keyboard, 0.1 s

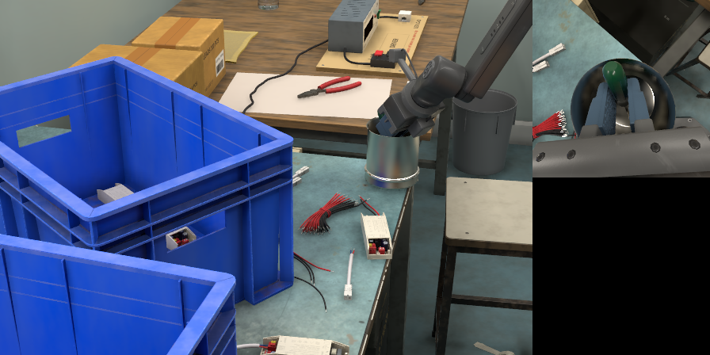R 213 669 1474, -37 76 54, 83 0 56, 17. Camera 767, -1 46 89, 100 2 0

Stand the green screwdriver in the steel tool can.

> z15
